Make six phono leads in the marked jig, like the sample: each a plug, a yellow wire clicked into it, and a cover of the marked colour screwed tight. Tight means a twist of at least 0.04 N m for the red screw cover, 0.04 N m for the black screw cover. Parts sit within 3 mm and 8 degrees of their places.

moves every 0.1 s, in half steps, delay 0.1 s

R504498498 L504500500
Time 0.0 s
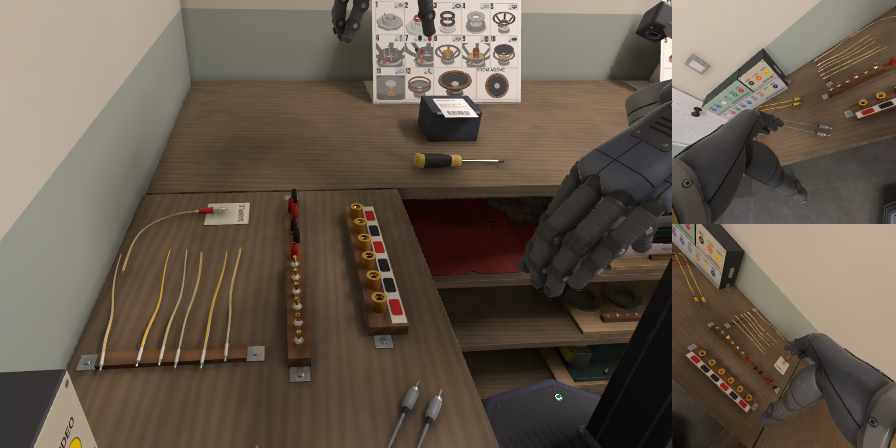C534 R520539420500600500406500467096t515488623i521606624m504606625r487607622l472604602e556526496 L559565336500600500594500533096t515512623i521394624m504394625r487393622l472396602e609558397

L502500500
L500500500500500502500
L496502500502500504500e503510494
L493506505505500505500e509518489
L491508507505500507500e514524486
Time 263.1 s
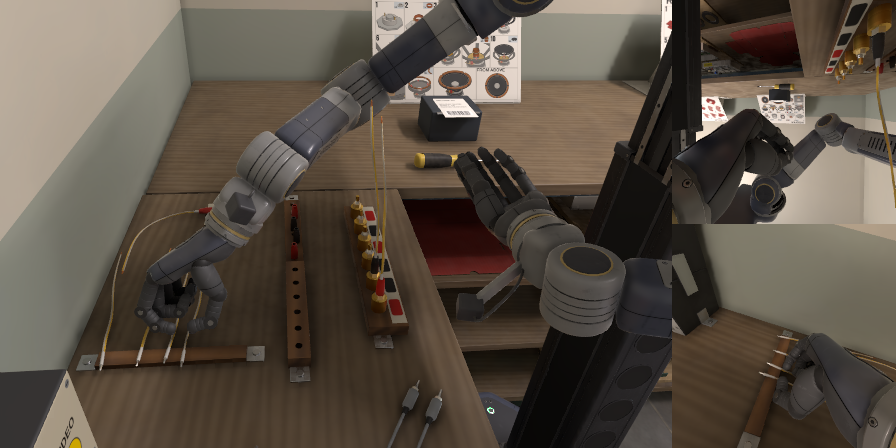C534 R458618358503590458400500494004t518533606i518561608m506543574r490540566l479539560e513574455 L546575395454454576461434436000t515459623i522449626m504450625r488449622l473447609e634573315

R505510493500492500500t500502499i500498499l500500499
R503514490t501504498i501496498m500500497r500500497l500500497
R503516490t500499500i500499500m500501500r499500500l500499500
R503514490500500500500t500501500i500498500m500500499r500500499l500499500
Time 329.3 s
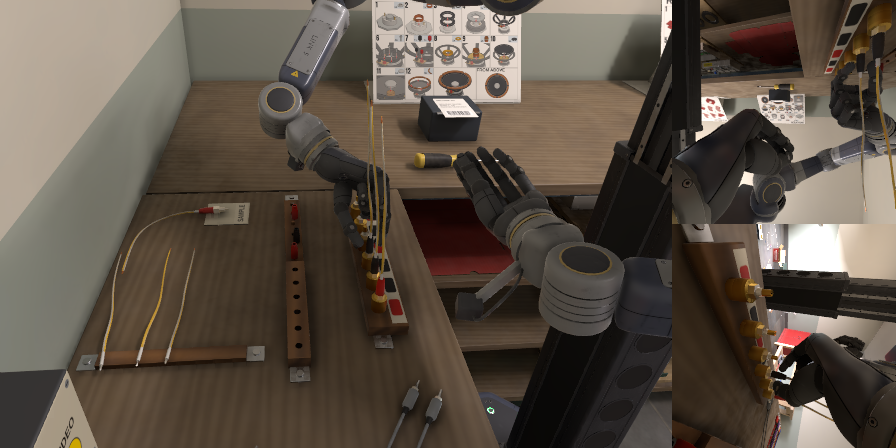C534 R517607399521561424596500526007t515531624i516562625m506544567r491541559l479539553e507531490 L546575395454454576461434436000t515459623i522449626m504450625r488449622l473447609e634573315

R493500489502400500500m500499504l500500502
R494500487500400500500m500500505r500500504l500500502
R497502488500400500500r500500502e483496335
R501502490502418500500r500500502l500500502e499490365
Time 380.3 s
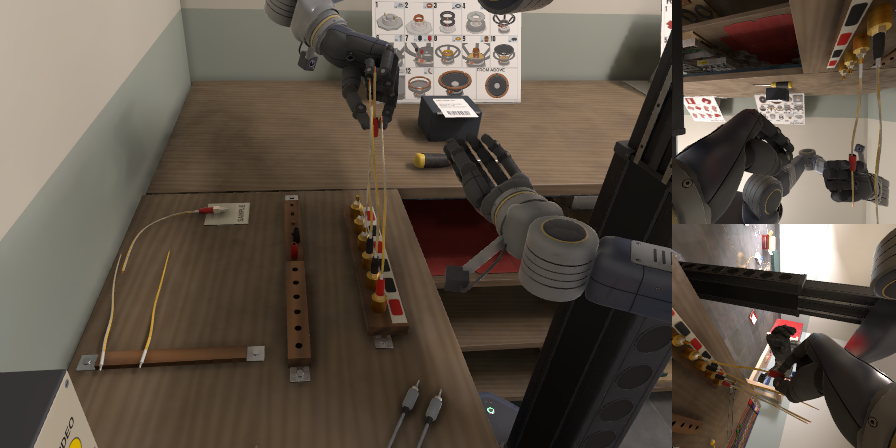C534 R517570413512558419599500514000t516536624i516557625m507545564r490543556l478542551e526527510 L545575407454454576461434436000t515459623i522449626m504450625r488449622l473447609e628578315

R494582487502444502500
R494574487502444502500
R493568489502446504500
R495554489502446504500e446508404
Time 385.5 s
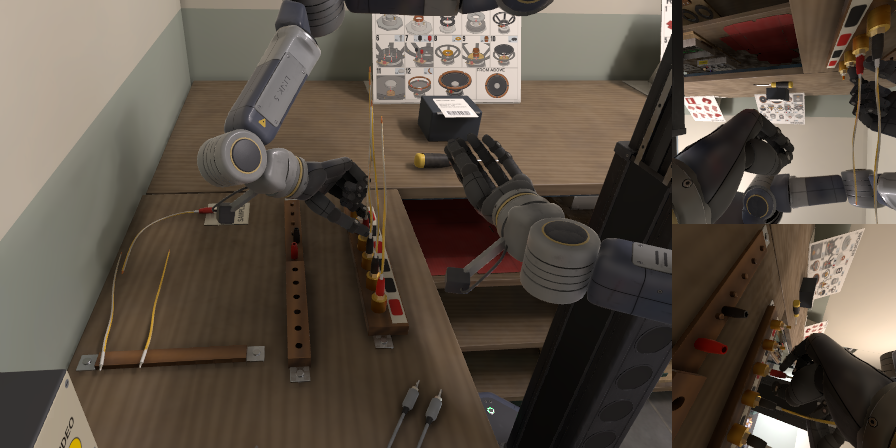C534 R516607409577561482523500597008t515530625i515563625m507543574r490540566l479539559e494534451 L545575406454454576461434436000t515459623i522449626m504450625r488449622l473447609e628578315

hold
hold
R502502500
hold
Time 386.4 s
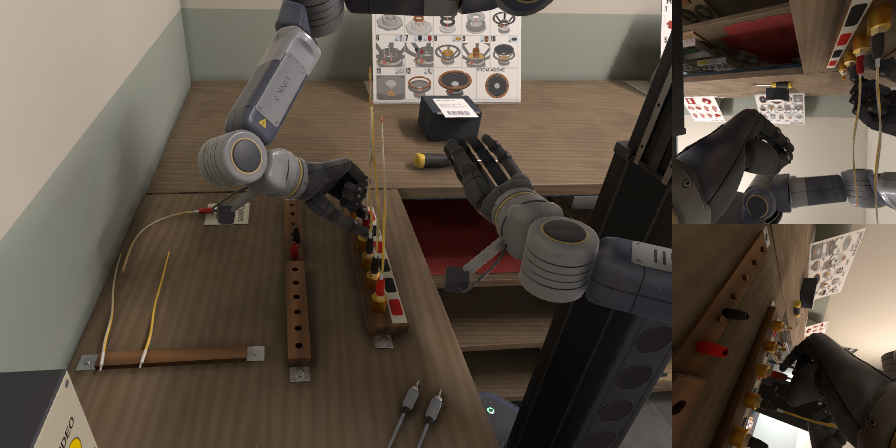C534 R515607409577562482523500597007t515531625i515563626m507543574r490540566l479539560e494534451 L545575407454454576461434436000t515459623i522449626m504450625r488449622l473447609e628578315

R502500504500506500500t500505500i501492500
R505502507500540500500t500502499i500496499
R508504513500578500500t501507497i501492497m500500499r500500499l500500499
R510502515500596500500t502510496i502490495m500500497r500500497l500500497
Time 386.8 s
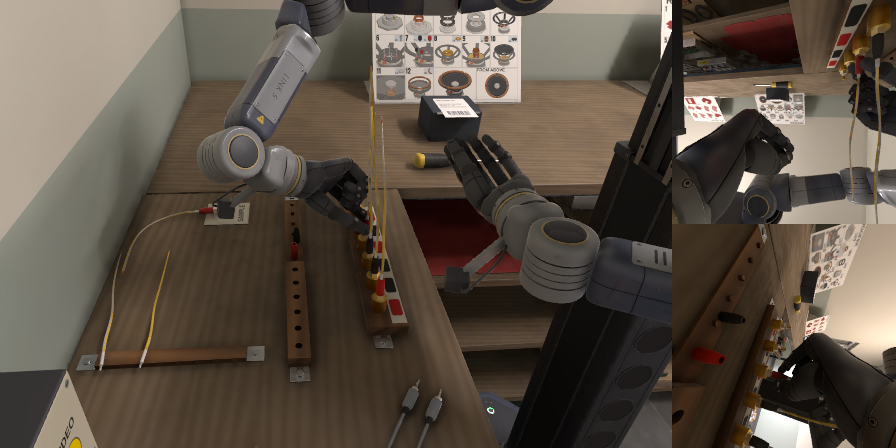C534 R516607409574562472535500594001t514535625i515559627m506543574r490540566l479539560e495535457 L545575406454454576461434436000t515459623i522449626m504450625r488449622l473447609e628578315

R512500513498600500500e555504650
R513500510498600500500m500500497r500500497l501500497e575500648
R515500506500600500500m500500497r500500497
R515500504500600500500t503509498i501492498m500500497l501501498
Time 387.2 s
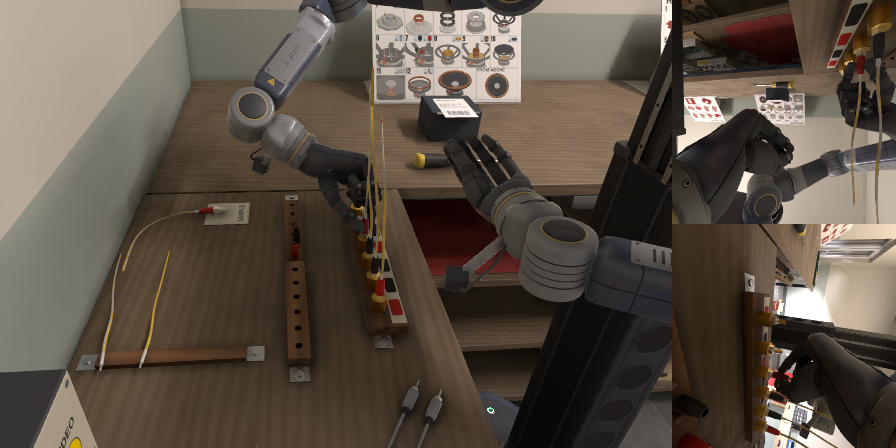C534 R516608410535561429589500545000t513536624i516557625m507543571r490540563l479539556e506536489 L545575407454454576461434436000t515459623i522449626m504450625r488449622l473447609e628578315

R514500502500600500500i501491497m500500497r500500497l500500498
R516500500500598500500
R516500496500598500500t502509497m500500497r500501497l500500498
R513500494500594500500
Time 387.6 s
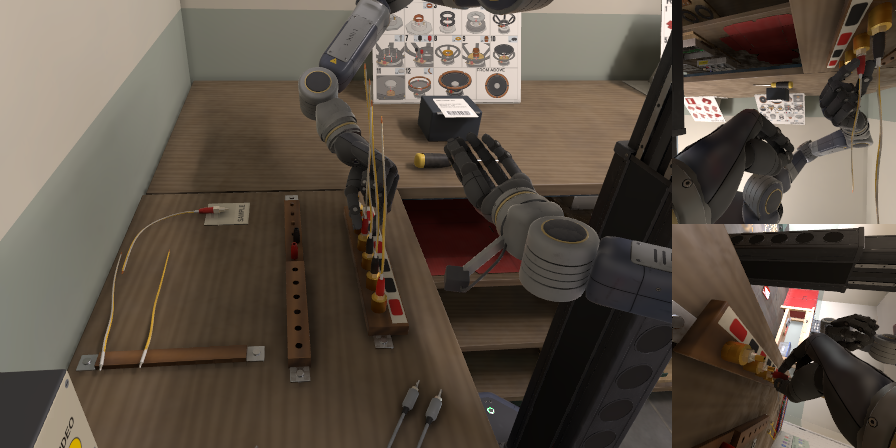C534 R517608410477562425596500471000t514536624i516557625m507544567r490540559l479540554e532537513 L545575407454454576461434436000t515459623i522449626m504450625r488449622l473447609e628578315

R511502495500588500500m500500497l500501498e586514527
R507500495500560500500m500501498r499501499e552516514
R504498498500524502500
hold
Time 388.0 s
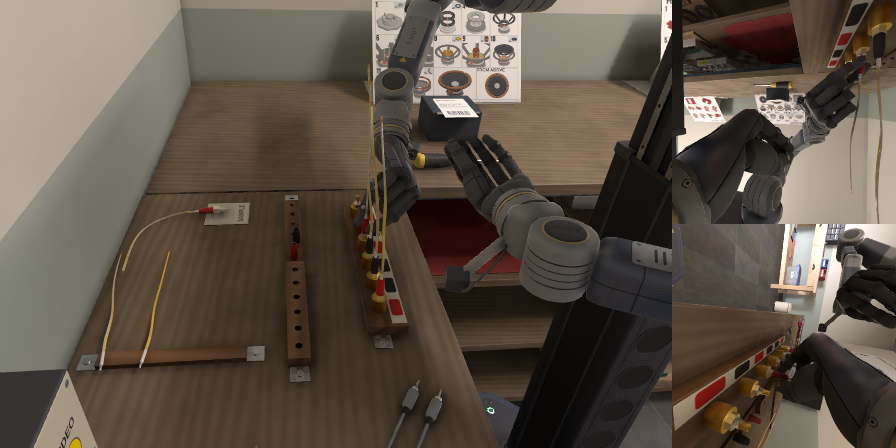C534 R517608410438562451562500421000t514536624i516558626m507544564r490541557l479541552e550539520 L545575407454454576461434436000t515459623i522449626m504450625r488449622l473447609e628579315

Rt502508498m500501499r500501499l500501499
hold
R502500500500500500500t501506498i501493498
R502498500t500502499i500498499m500499500l500500501
R502498502500494500500t500499500i500501500m500499501r500499501l500499501
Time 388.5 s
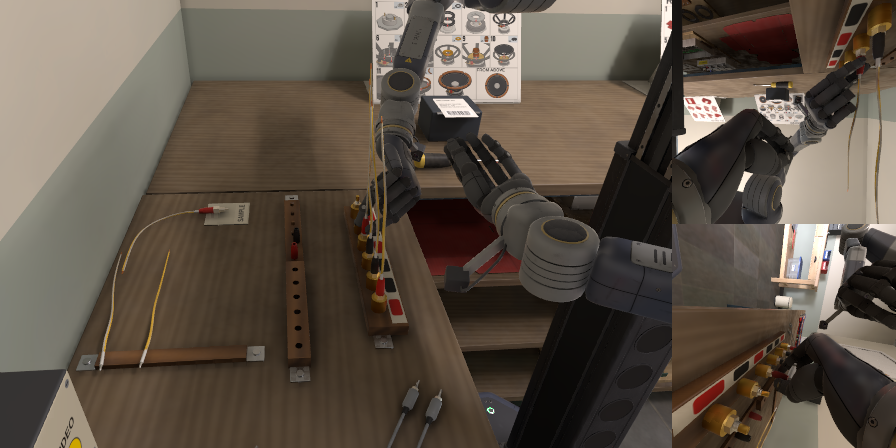C534 R517608410437561453560500420001t514536624i516558625m507546563r490542556l478542551e550540520 L545575407454454576461434436000t515459623i522449626m504450625r488449622l473447609e628579315

R499498504500464500500t500498500i500502500e477488495
R495498507500434500500t500497500i500503500
R491496507500416500500t500496500i499504500e411486469
R489498505500406500500t500497500m500500501r500500501l501500501e383486450
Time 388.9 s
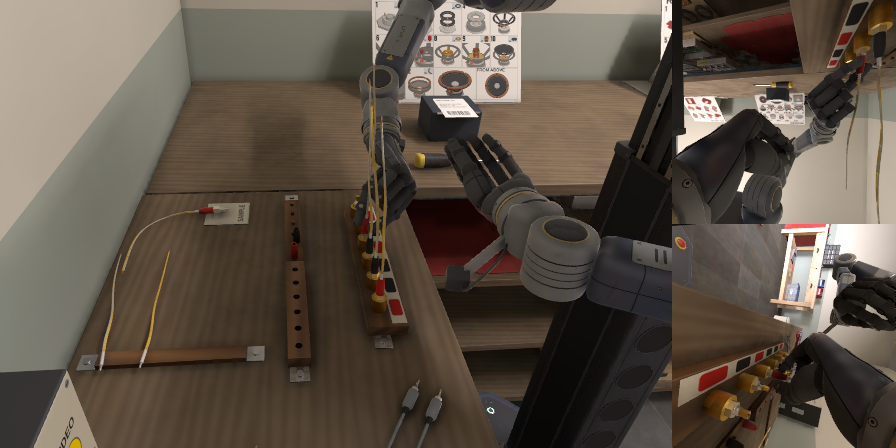C534 R517607410451561438579500438004t514533624i516560626m507545564r490541557l478541552e545538519 L545575407454454576461434436000t515459623i522449626m504450625r488449622l473447609e628578315

R486498500500402500500t501498500m500500502r500499504l501498503
R488500498500400500500m500499507l501499505
R489500495500400500500m499500505r500501505
R491500493502400500500m499500503r500500505l500499503
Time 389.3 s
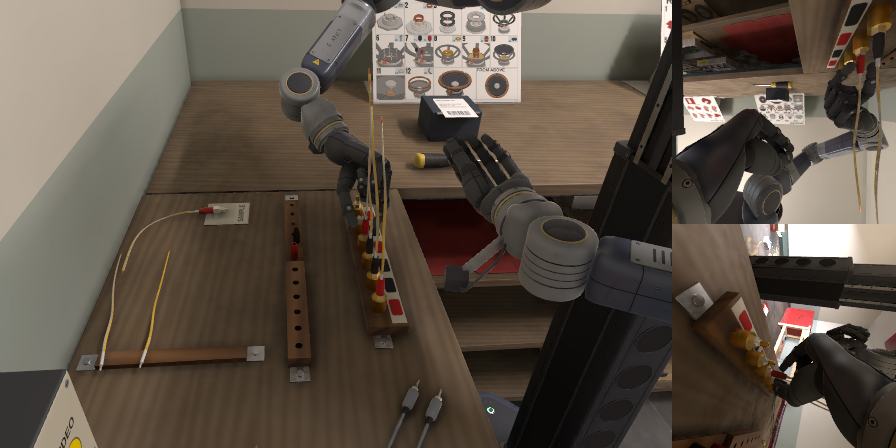C534 R516607410505561421600500506009t514530624i515564626m507544567r490540560l479539555e519536504 L545575407454454576461434436000t515459623i522449626m504450625r488449622l473447609e628578315

R493500491502400502500m500500502r500500504l500499502
R493502491502400502500m500500502l500500502
R495502489502400502500m500500502
R497502488500400502500m500500502r500500501
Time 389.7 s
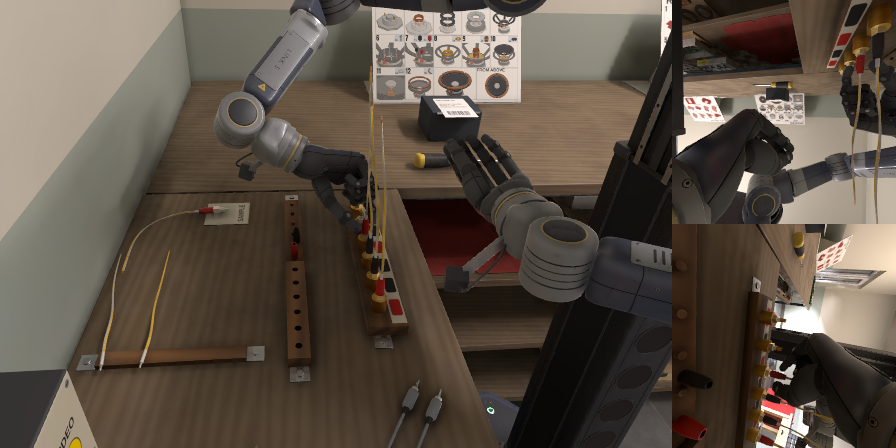C534 R515607410558561446568500573008t515530624i515564626m506544571r490540565l478539558e499536474 L545575407454454576461434436000t515459623i522449626m504450625r488449622l473447609e628578315

R499502492502426502500m500500502
R502502498502468502500m500500502
Rm500500502
Rl501500501
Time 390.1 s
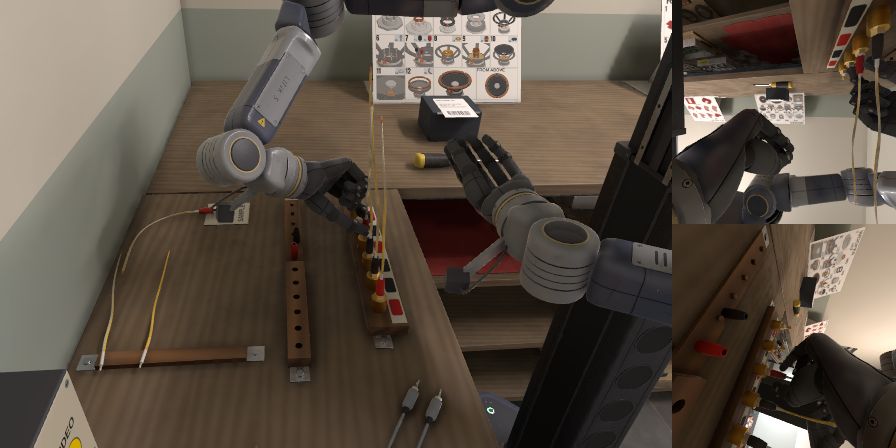C534 R515607409577561482523500597008t515530624i515564626m506544573r490540566l478539559e494535452 L545575406454453576461434436000t515459623i522449626m504450625r488449622l473447609e628578315

hold
hold
R502500500500498500500
Rt500505500i501494500
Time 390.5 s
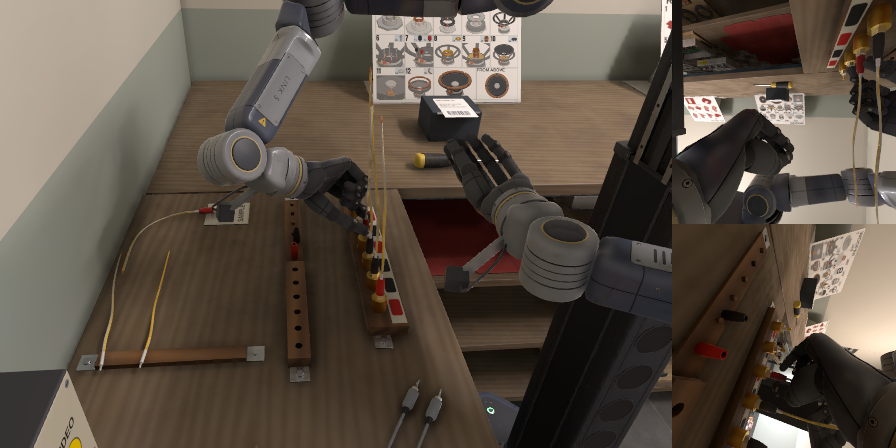C534 R515607409577562482523500597008t515530624i515564626m506544574r490540566l479539560e494535452 L545575407454454576461434436000t515459623i522449626m504450625r488449622l473447609e628578315

hold
Ri501493500
R502500500t500504500i500493500
R504502501500520500500t500502499i500496498e501496520
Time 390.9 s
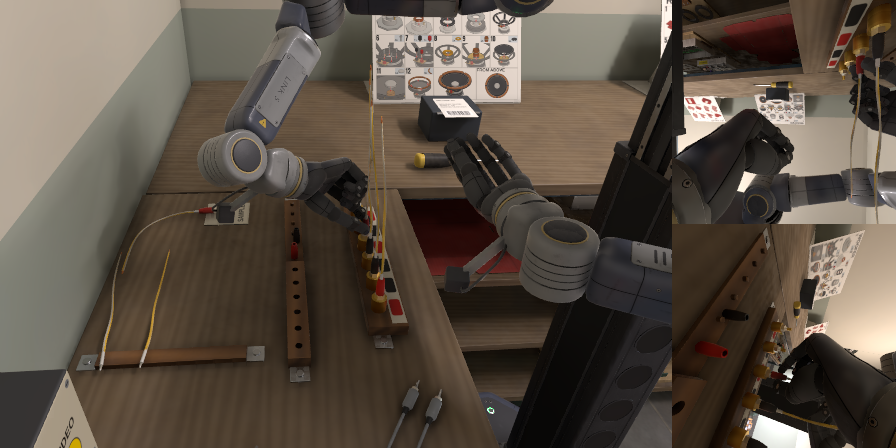C534 R515607409577561482522500597002t515534624i516559626m506544574r490540566l479539560e494535452 L545575407454454576461434436000t515459623i522449626m504450625r488449622l473447609e628578315

R507502507500558500500t501507498i501493497m500500498r500500498l500500498
R508502513500588500500t502509497i502491496m500500497r500500497l500500497
R510502515500598500500m500500497
R512500513500600500500m500500497r500500497l501500497
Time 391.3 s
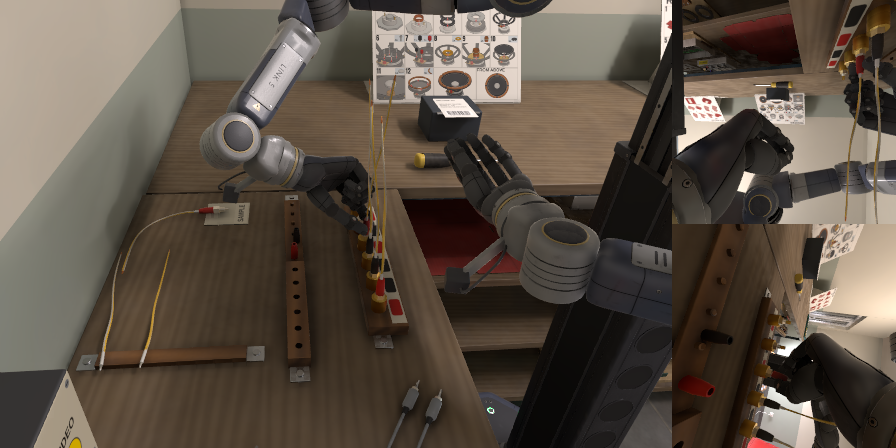C534 R516608409565562455557500582000t514535624i516557626m507544573r490540565l479539558e497535467 L545575406454454576461434436000t515459623i522449626m504450625r488449622l473447609e628578315

R513500508500600500500i501491497m500500497r500500497
R515500504500600500500m500500497r500500497l501501498
R516500502500598500500m500500497r500500497l500500498e614500619
R516500500500598500500
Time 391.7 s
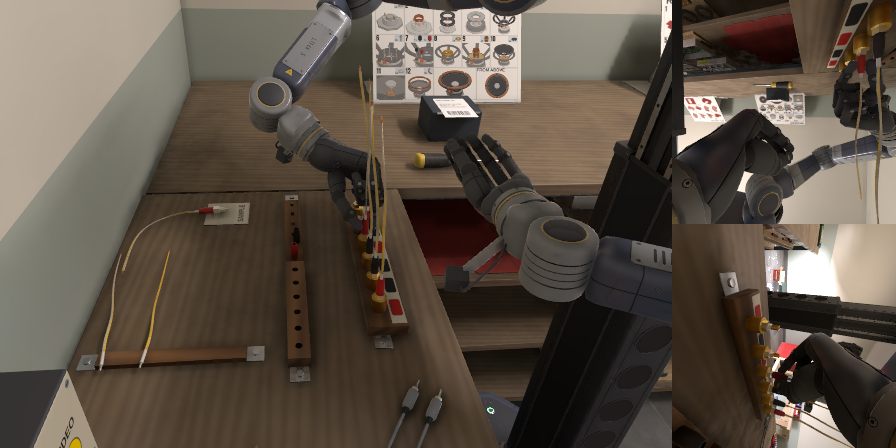C534 R516608410516562423598500520000t514535624i516557626m507544569r490540561l479539555e514537499 L545575407454454576461434436000t515459623i522449626m504450625r488449622l473447609e628578315

R514500498500600500500m500500497r500501497l500500498
R513500494500596502500
R513502494500588502500m500500497l500501498
R511502493500578502500r499501498e573518521
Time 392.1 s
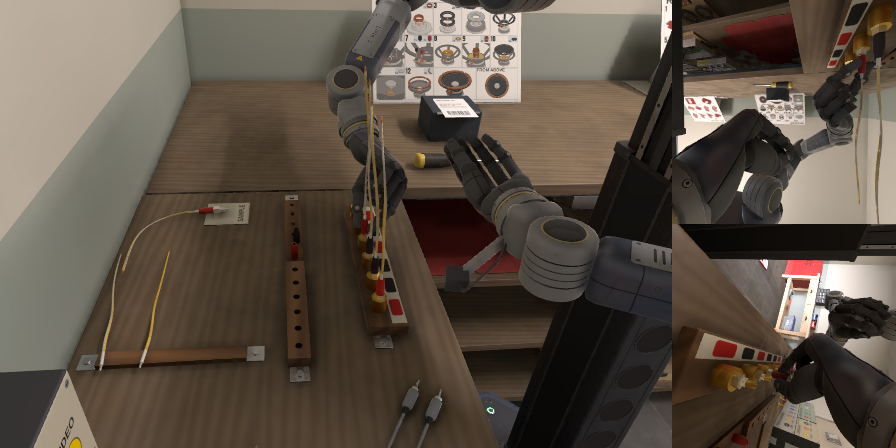C534 R517608410459562433585500448000t514535624i516557626m507544566r491541558l479540553e540537517 L545575407454454576461434436000t515459623i522449626m504450625r488449622l473447609e628579315

R505500495500548500500e541516509
Rm500501498r499501499l500501499
hold
R500500500500500502500
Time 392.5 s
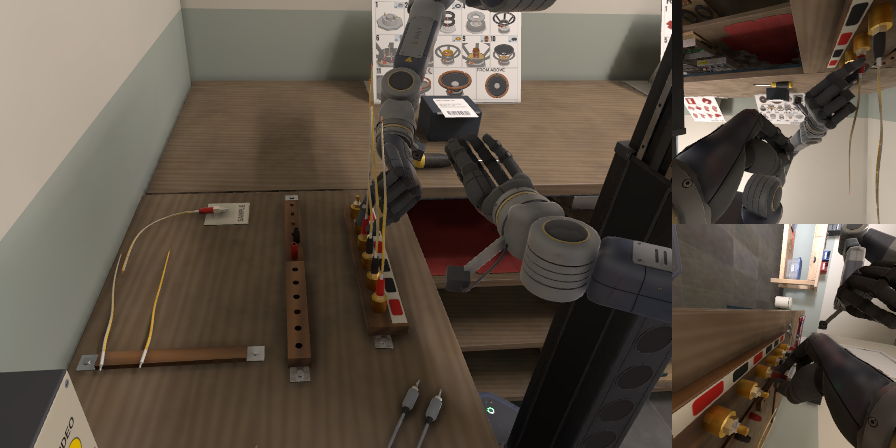C534 R518608410437562453560500420000t515535624i516557626m507544563r490542556l478541551e550539520 L545575407454454576461434436000t515459623i522449626m504450625r488449622l473447609e628578315

R500500500
R500500500500500500500
hold
hold
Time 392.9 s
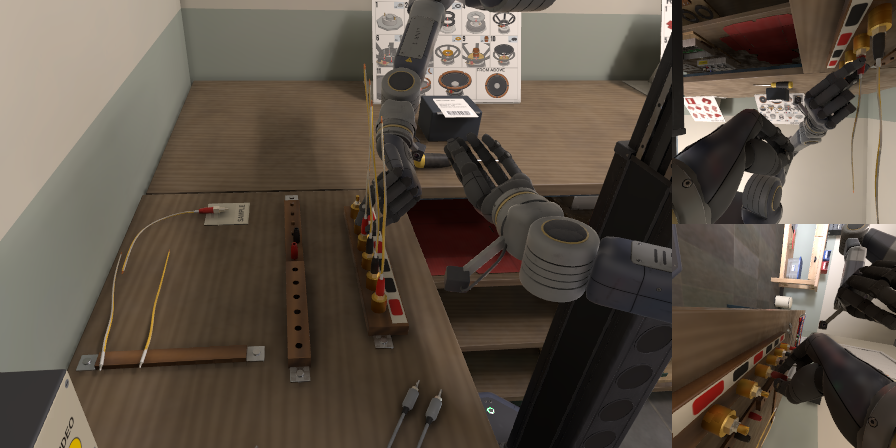C534 R517608410437561453560500420001t515535624i516557626m507545562r490542556l478541551e550539520 L545575407454454576461434436000t515459623i522449626m504450625r488449622l473447609e628578315

Rt501505498i501494498r500501500
R500498500500494500500t500501500i500499500r500501500
R499500504502464500500t500499500i500501500r500499500e475488497
R495498507500434500500t500498500i500502500r500499500e444482487
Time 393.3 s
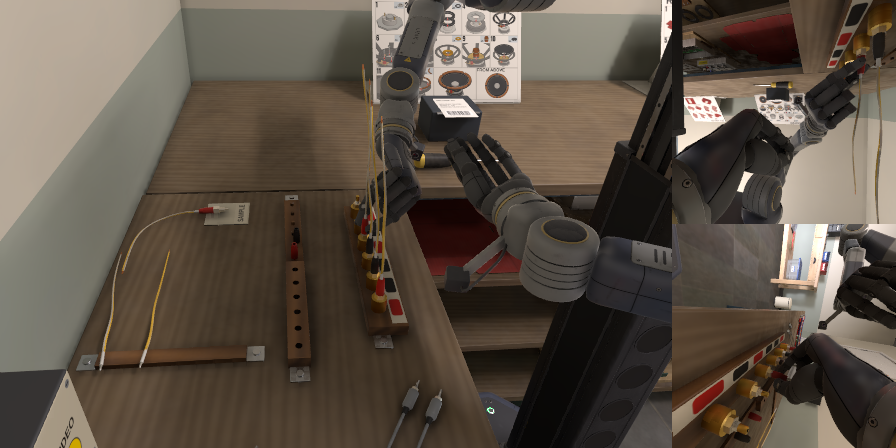C534 R517607410438562451562500421002t515535624i516558626m507545562r490543556l478541551e550539520 L545575407454454576461434436000t515459623i522449626m504450625r488449622l473447609e628578315

R491498507500416500500t500496500i500503500
R486498504500406500500t500496500i499503500e385488450
R488498501500402500500t500499500e370490426
R488498498500400500500i499503500m500500501r500500501l500500501e371496405
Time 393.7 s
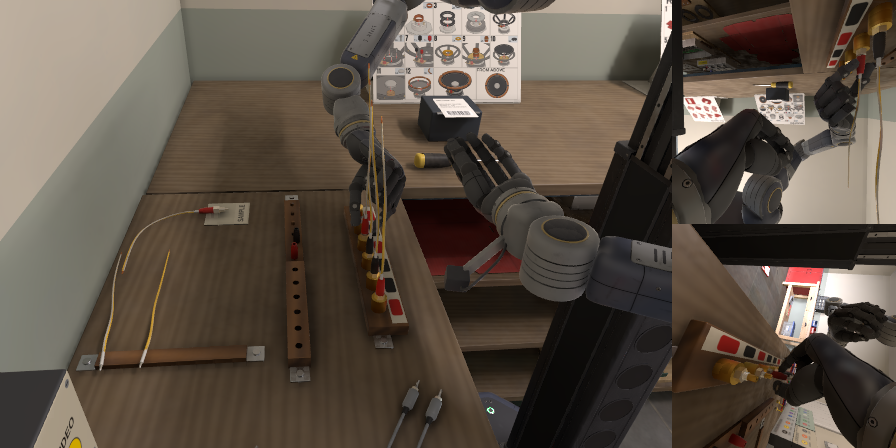C534 R517607410476562425595500469007t515531624i516561626m507545562r490542556l478541551e533536513 L545575407454454576461434436000t515459623i522449626m504450625r488449622l473447609e628578315

R489500495500400500500t501500500m500500502r500499502l500499503e379500386
R491502493502400500500t500499500i500501499m500499507r500499506
R493500491502400500500m500499504r500499504l501499505
R495500491502400500500m499499507l501499503
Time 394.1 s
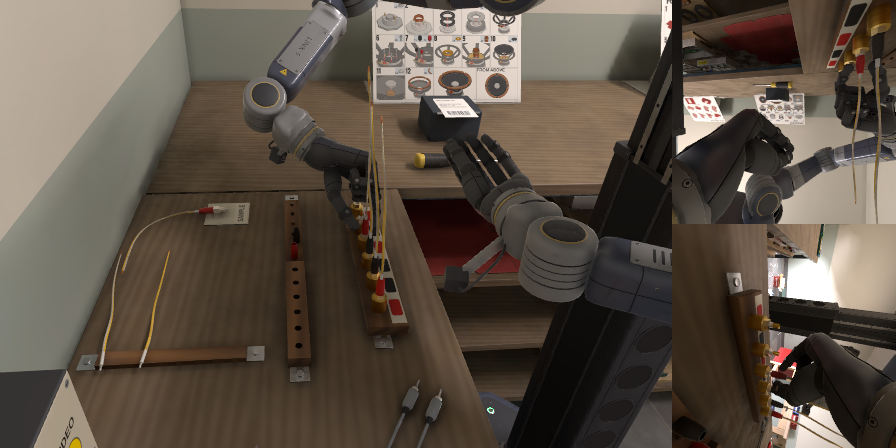C534 R516607410534561428590500543008t515531624i515564626m507544565r490541559l478540553e507535489 L545575407454454576461434436000t515459623i522449626m504450625r488449622l473447609e628578315

R495502489502400502500m499500505r500500502l500500502
R497502488500400502500m500500505l500500502
R501502492502426502500r500500502
R502502498502468502500m500500502r500500502
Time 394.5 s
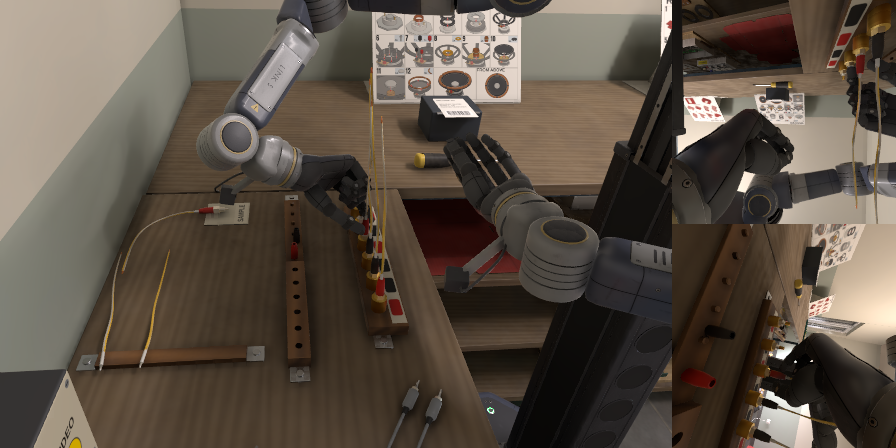C534 R515607409574561471536501593008t515530624i515564625m506544572r490540563l478540557e495535457 L545575407454454576461434436000t515459623i522449626m504450625r488449622l473447609e628578315

Rr500500502l500500502
Rr500500502
hold
Rr500500501l501499501
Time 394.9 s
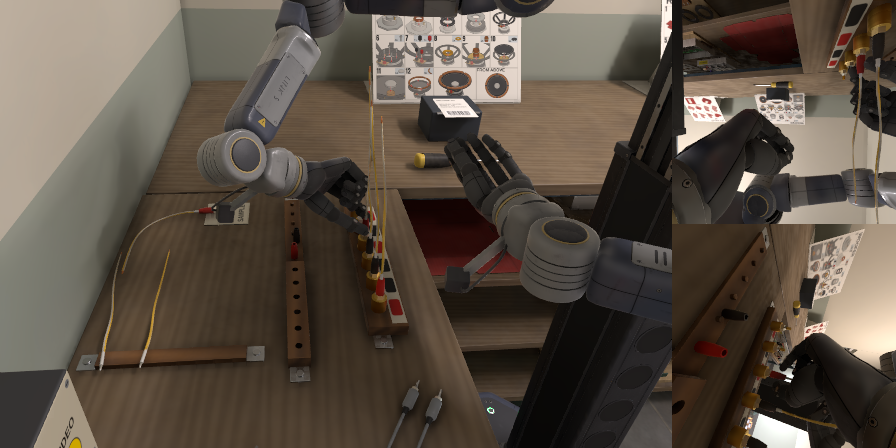C534 R515607409577561482523500597008t515530624i515564625m506543574r490540565l478540559e494535451 L545575407454454576461434436000t515459623i522449626m504450625r488449622l473447609e628578315

hold
R504500500t500504500i500496500
hold
Rt500504500i500496500
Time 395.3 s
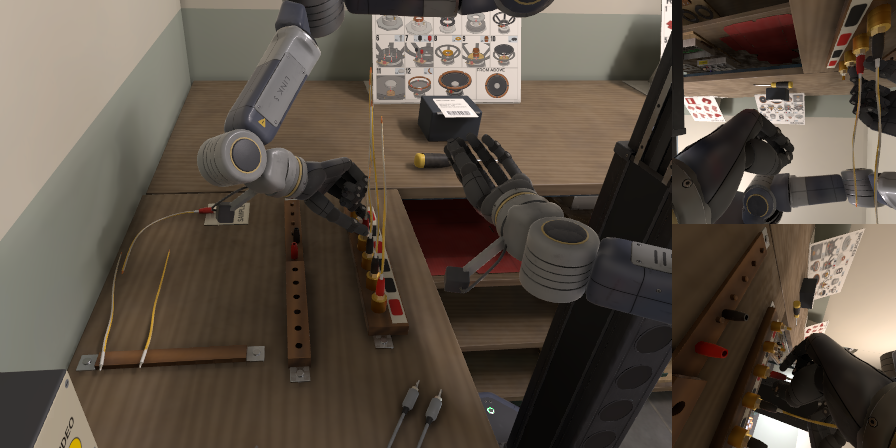C534 R515607409577562482523500597007t515531624i515563625m506543574r490540566l479539560e494535452 L545575406454454576461434436000t515459623i522449626m504450625r488449622l473447609e628578315

Rt500503500i500496500
Rt500503500i500496500
Rt500499500i500499500
Rt501504499i501496499m500500499r500500499l500501499
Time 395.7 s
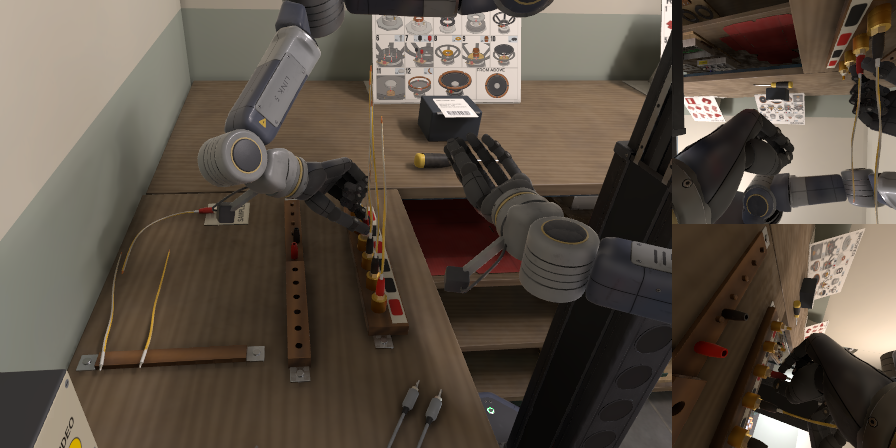C534 R515607409577562482523500597002t515535624i516559626m506543574r490540566l479539560e494535452 L545575407454454576461434436000t515459623i522449626m504450625r488449622l473447609e628578315

Rt501508497i501492497m500500497r500500497l500500497
Rl501500497
Rt501509498i501492498m500500497r500500497l501500497
R502502504500518500500m500500497r500500497l501501497
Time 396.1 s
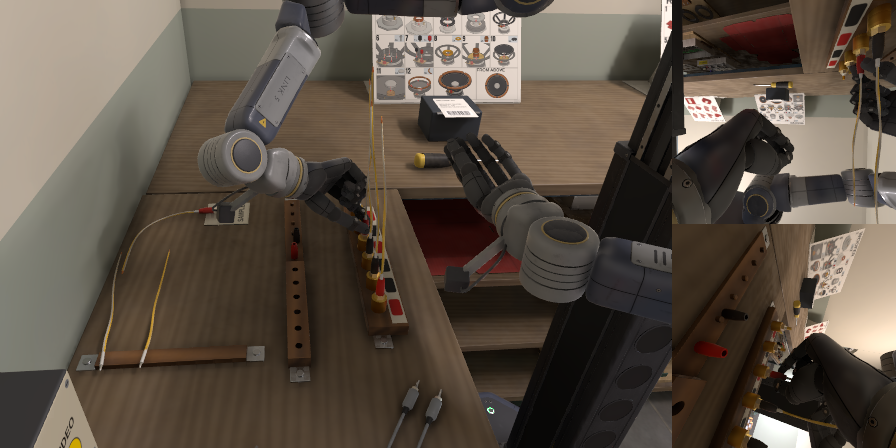C534 R515607409577562482523500597000t515535624i516557625m506544572r490540564l479539558e494535452 L545575407454454576461434436000t515459623i522449626m504450625r488449622l473447609e628578315

R505504509500558500500m500500497r500500497e510504579
R508502513500588500500i501492497m500500497r500500497l500500498e524504626
R510502515500598500500m500500497r500501497l500500498e543506646
R514502512498600500500e563506651
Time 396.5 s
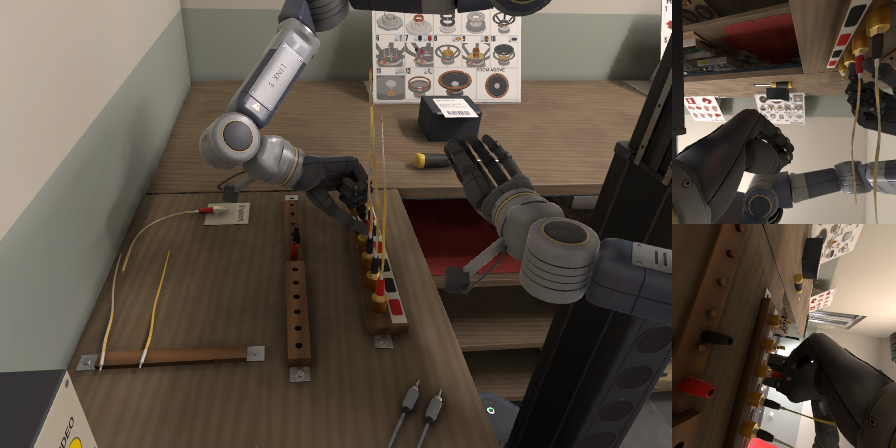C534 R516608409565562455557500582000t514536624i516557626m506544568r490540560l479540554e497535467 L545575406454454576461434436000t515459623i522449626m504450625r488449622l473447609e628578315

R515500508500600500500t503508497m500500497r500501498l500501498
R515500504500602500500
R516502502500602500500t504509497m500500497r500501498
R516502500500600500500
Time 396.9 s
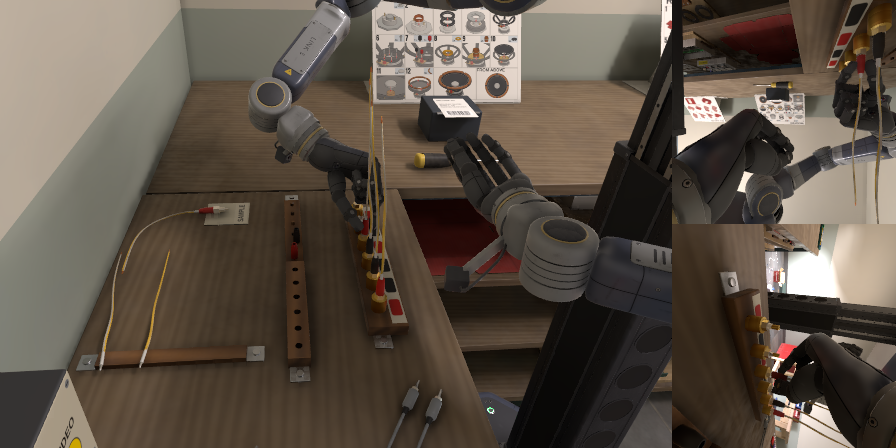C534 R516608410516562423598500521000t514535624i516557625m506544565r490541557l479541552e514536499 L545575407454454576461434436000t515459623i522449626m504450625r488449622l473447609e628578315

R516502498500600500500i501493498m500501498r499501499l500501499
R514500496500598500500
R511502495500590500500
R509502493500580500500e571516521
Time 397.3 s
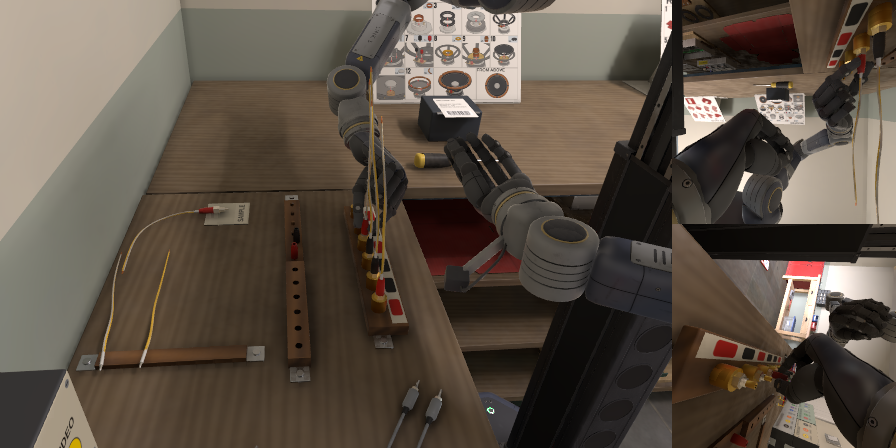C534 R517608410459562433586500448001t514536624i516557625m507545563r490542556l478541551e540537517 L545575407454454576461434436000t515459623i522449626m504450625r488449622l473447609e628579315

R505500495500550500500e541516509
hold
hold
hold
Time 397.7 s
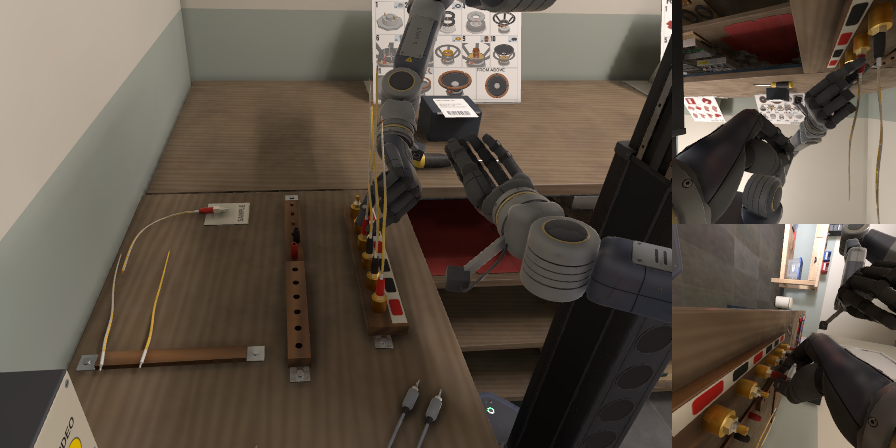C534 R518608410437561453560500420001t515536624i516558625m507545562r490542556l478542551e550539520 L545575407454454576461434436000t515459623i522449626m504450625r488449622l473447609e628578315

hold
R502500500t502505499i501496499r500501500
R500498500500494500500t500501500i500499500r500500499
R499500504500466500500t500499500i500501500r500499500e477488497
